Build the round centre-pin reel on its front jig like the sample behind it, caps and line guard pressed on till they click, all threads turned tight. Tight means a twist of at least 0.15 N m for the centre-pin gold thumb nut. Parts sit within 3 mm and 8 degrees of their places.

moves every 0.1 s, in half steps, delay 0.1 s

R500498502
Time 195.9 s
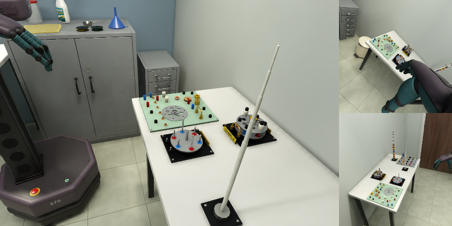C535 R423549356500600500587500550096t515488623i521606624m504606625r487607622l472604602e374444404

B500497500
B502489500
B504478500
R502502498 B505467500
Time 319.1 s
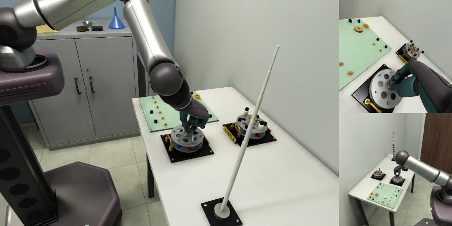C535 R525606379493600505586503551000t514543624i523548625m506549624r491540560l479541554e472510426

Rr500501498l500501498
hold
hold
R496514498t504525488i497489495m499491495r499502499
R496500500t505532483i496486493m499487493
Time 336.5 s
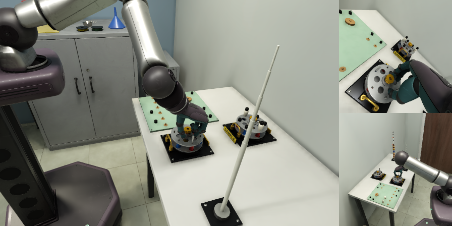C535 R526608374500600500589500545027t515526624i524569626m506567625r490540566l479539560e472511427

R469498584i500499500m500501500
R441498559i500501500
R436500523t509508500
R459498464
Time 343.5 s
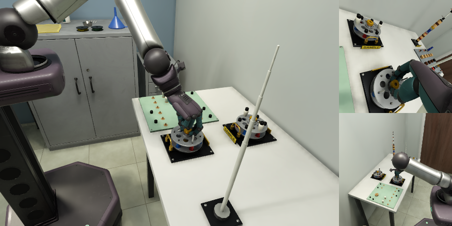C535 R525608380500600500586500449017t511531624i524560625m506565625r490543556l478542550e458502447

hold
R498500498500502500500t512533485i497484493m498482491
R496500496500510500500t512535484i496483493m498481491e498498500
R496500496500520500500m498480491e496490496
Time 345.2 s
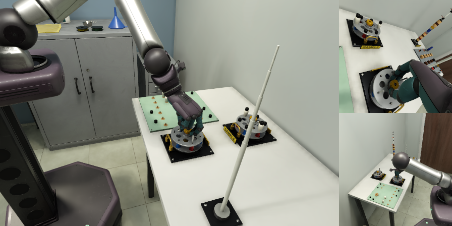C535 R525608380500600500585500447022t513528624i524564626m507567626r490543556l478542550e458501447

Rt501497500i500504500m500501500r500498507l501498506
Rl500500504
R498490498t501504500i500499500m500499500r500499506l501499506
R498468498t501514497i499494499m499495498r500500502l501499503
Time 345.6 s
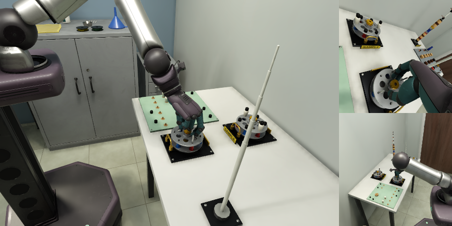C535 R525608380500600500585500447032t515523624i524570625m507570625r490540562l478540556e458501447

R493452515500496500500t500504499i500498499m500497499r500500502l501499503
R483448551500488500500t501512497i499493498m500492498r500500499l500500499
R472456588500482500500t501514496i499493498m500492498r500500497l500500497
R464470617500478500500t501515496i499493499m499493498
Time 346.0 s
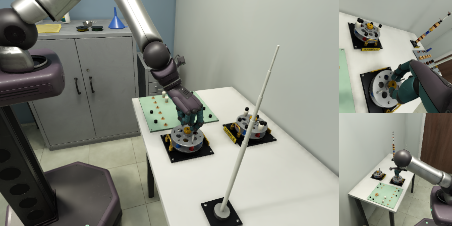C535 R524604381500600500585500448021t515531623i523566624m506567624r490540565l479539559e454496447

R458484633500478500500t499488503i501505502m500505502r500500502l500500502
R456494639500478500500r500500502
R453502642500480500500r500500502l500500502
R453506642500480500500r500500502l500500501
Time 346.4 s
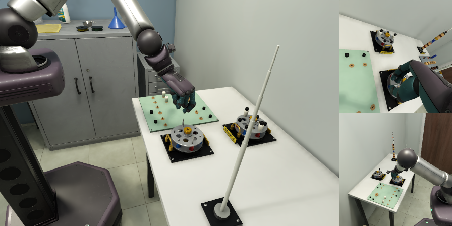C535 R518599401500600500591500459018t515532623i523565625m506565624r490540564l478539559e442489454

R453510642500480500500
R455516641500478500500r500500501
R456522637500478500500
R456534633502478500500
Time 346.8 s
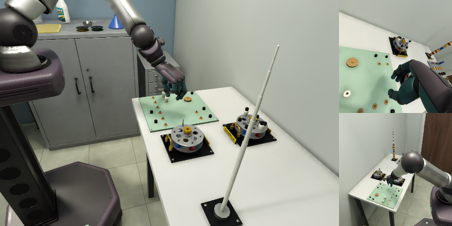C535 R512600424501600500595499469026t515526624i523567625m506567625r490540566l478539560e430487461

R462542615502480502500
R473548584502484500500
R483544551500488500500
R492530523
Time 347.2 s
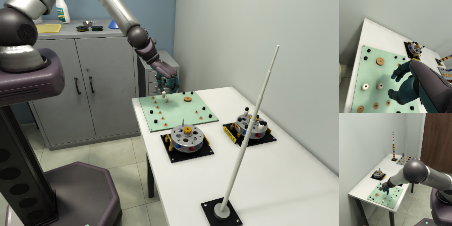C535 R506606443500600500598500479026t515526624i524567625m506567625r490540566l478539560e421491470

hold
hold
R500500498
hold
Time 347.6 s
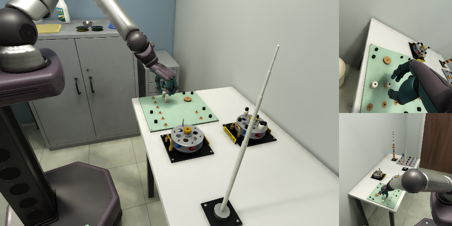C535 R505610446500600500598499482026t515526624i524567625m506567625r490540566l478539560e419498475

hold
hold
hold
R500500496
hold
hold
R500500496
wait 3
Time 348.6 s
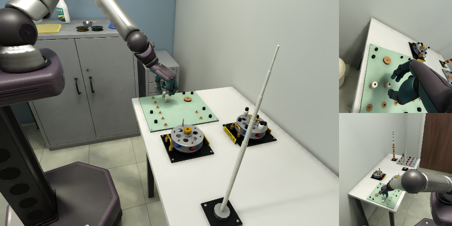C535 R505610446500600500598499482026t515526624i524567625m506567625r490540566l478539560e419498475

R500514498
R502526498
R502538500
R502538498
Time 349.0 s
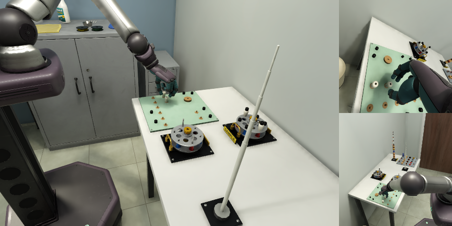C535 R505612446500600500598500482026t515526624i524567625m506567625r490540566l478539560e419500476

R500528498502500500500
hold
R498506498
Rt500505500i500495500m500496500
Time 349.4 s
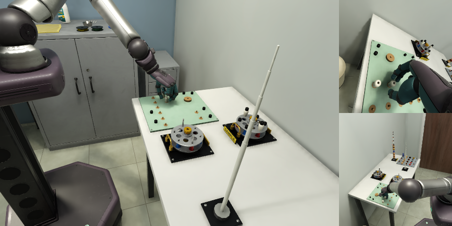C535 R505617446500600500598500482026t515526624i524567625m506567625r490540566l478539560e420507480

hold
Ri500495500m500496500
Rt500504500i500495500m500496500
Ri500495500m500496500
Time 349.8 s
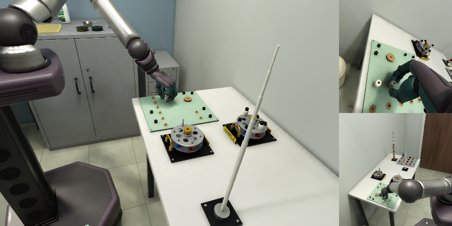C535 R505617446500600500598500482017t515531624i524562626m506563625r490540566l478539560e420508480

Rt500504500i500499500m500495500
Rt500504500m500495500
Rt499500500i500499500m501500500
Rt500504499i499495499m500499499r500500499l501500499
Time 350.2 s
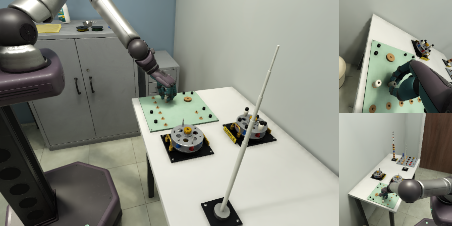C535 R505617446500600500598500482012t515533625i524560626m506559626r490540566l478539560e420508480

Rr500500497l501500497
R500496498t501505499m499497499
R500476498i500496499r500500497
R501452492r500501498l500501498
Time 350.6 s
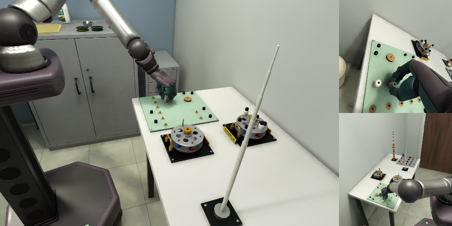C535 R505617446500600500598500483011t515533625i524559626m506559625r490540563l479539557e420508480

R507422470500498500500r500501498
R515406443
R526406410500496500500
R532418386e546438434
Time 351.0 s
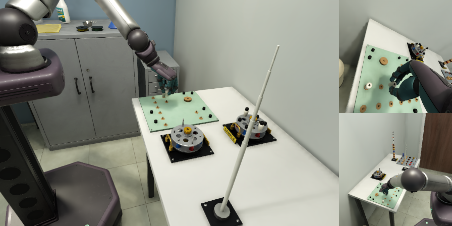C535 R506608443500600500599500483010t515533625i524558626m506558625r490541561l479540555e420497474

R536436367500496500500
R539450357500496500500
R541462353500496500500
R541472351500496500500
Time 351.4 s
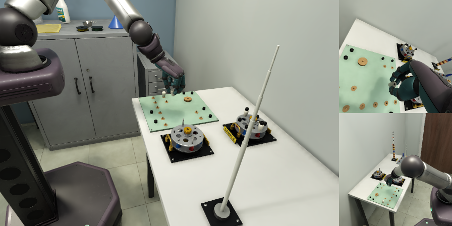C535 R512596422500600500599500486010t515533625i524558626m506558625r490541561l479540555e428489465

R541478349500496500500
R542484347500496500500
R542490347500496500500e599526422
R541496349500494500500e598534416
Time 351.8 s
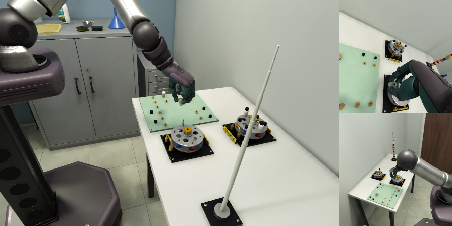C535 R519593399500600500599500488010t515533625i524558626m506558625r490541561l479540555e443490455

R541506351e596540410
R539512359500496498500t500506498r500501499l500500499e588542407
R528526388500496498500t501507498i499496499
R519532423r500501498
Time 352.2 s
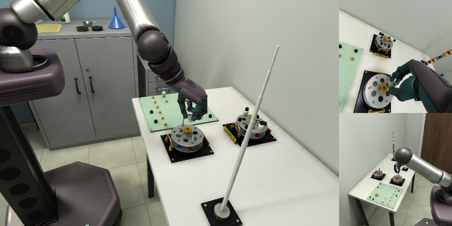C535 R526593376500600500600500490010t515534624i524558626m506558625r490541561l479540555e458496441

R510528459
R504516480500498500500l500501499
R501506494
hold
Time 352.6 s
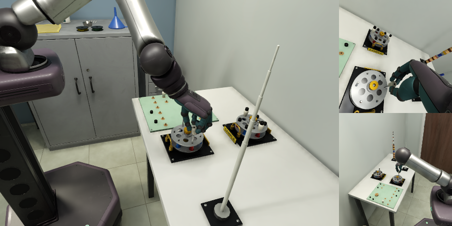C535 R528597369500600500600500492010t515534624i524558626m506558625r490542559l478540554e464500434

R498500500
hold
hold
hold
R498498502
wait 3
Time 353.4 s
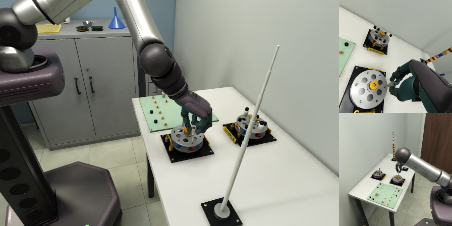C535 R528598369500600500600500492010t515534624i524558626m506558625r490542559l478541554e465501434

R498498500
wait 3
R498502500
R498506500
R498510500
R498510500
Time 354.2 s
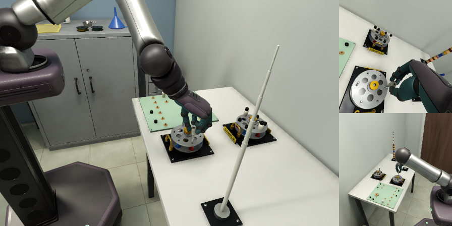C535 R528598369500600500600500492010t515534624i524558626m506558625r490542559l478541554e465501434

R498512500
R498510500
R498498500
Ri499495498
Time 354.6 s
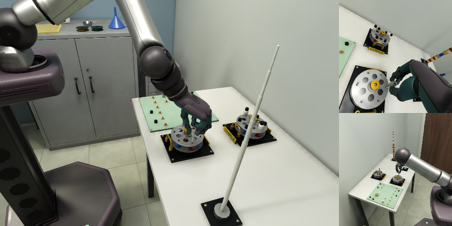C535 R528599369500600500600500492009t515534624i524558626m506558625r490542559l478541554e465501434

hold
hold
hold
hold
R500500500t501504499i499496499
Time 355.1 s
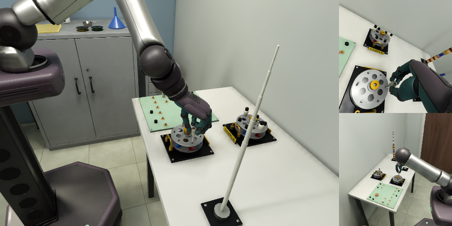C535 R528599369500600500600500492009t515534624i524558626m506558625r490542559l478541554e465501434

R502500500l501499501
R500500502r500500501
R496500502
R494500501
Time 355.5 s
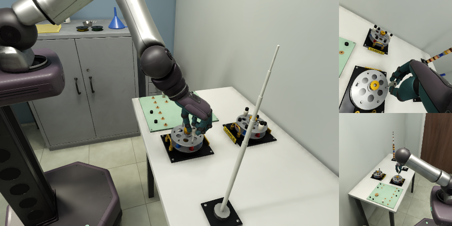C535 R528599369500600500600500492010t515534624i524558626m506558625r490542560l479540554e465501433

R494502497
R496502496
R499502494
R500502496
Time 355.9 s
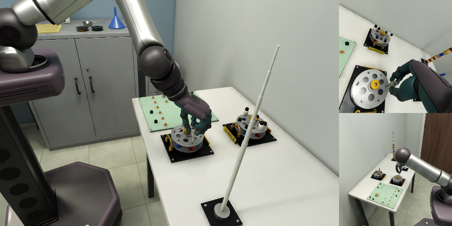C535 R527599369500600500600500492010t515534624i524558626m506558625r490542560l479540554e465501433

R502500498
R504500502
R502500504
hold
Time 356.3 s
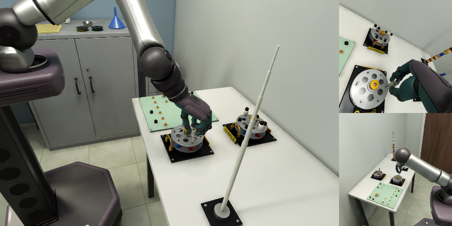C535 R528600369500600500600500492010t515533624i524558626m506558625r490542560l479540554e465501433

R496500502
R496500500
hold
hold
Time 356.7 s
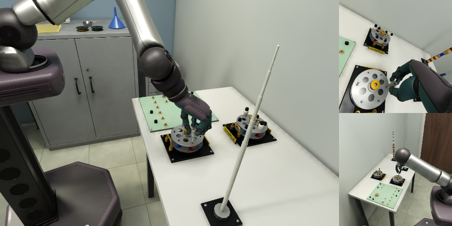C535 R528600369500600500600500492010t515533624i524558626m506558625r490542560l479540554e465502433

R498514500
R498528500
R498538500
R498538498t500504499i499497499m500499500
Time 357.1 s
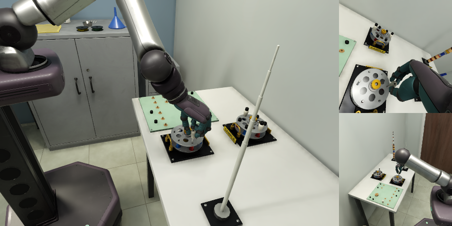C535 R528602369500600500600500492010t515533624i524558626m506558625r490542560l479540554e466502433

R498528500t500501500i500499500m500499500
Rt500499500i500501500m500501500
Rt500497500i500503500m500503500
Rt501495500i500505500m500505500
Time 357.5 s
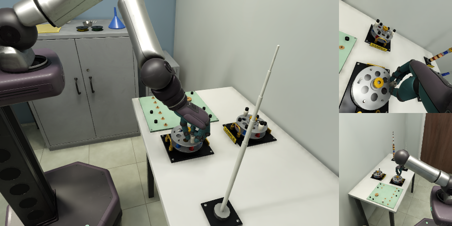C535 R528607369500600500600500492012t515532625i524559626m506559625r490542560l479540554e468505432

Rt501493500i500509500m500508500r500500502l500500502
R498498498t500496500i500506500r500498503l500500503
Rm500503500r500498503
Rr500499503
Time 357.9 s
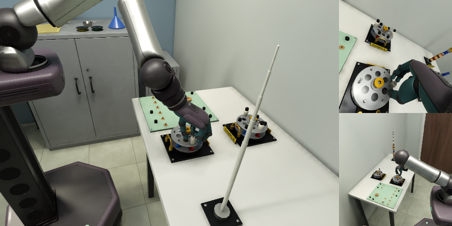C535 R528607369500600500600500492026t515526625i524567626m506567625r491541562l479540557e468506432

Rl500500502
R498496500r500500502
R498478500
R495458506l500499501
R489448537e465462535
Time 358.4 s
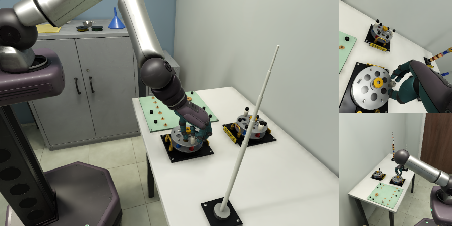C535 R528606369500600500600500492026t515526625i524567626m506567625r491540565l479540559e467505432

R477450574m500501500e446456562
R466464609
R461478629
R458488639
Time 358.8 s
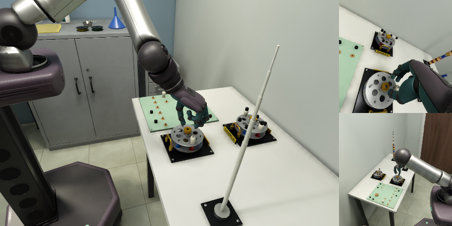C535 R525599378500600500600500492026t515526625i524567626m506567625r491540566l478539560e461499439

R455496641
R455500643e409472580
R455502643
R455504643
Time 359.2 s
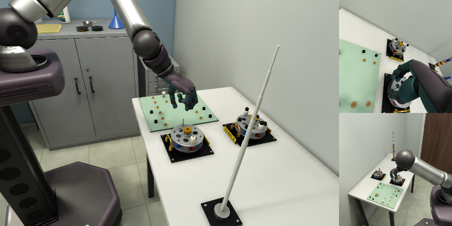C535 R518598402500600500600500492026t515526625i524567626m506568625r491540566l478539560e447493452

R455506643
R455510641500500500500
R455512641
R457516641
